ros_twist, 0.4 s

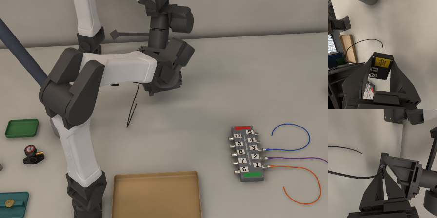R 233 33 123, -7 75 -66, -12 65 75, 7. L 222 86 98, -21 -56 -80, 30 74 -59, 49. Camera 226 -893 931, 4 71 -71, 99 -11 -4

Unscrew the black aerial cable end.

right_twist: {linear: {x: -0.007, y: 0.001, z: 0.011}, angular: {x: -0.63, y: -1.56, z: 1.23}}
right_gripper: {position: 0.000}
left_twist: {linear: {x: -0.002, y: -0.005, z: 0.004}, angular: {x: -0.04, y: 0.02, z: 0.00}}
left_gripper: {position: 0.039}
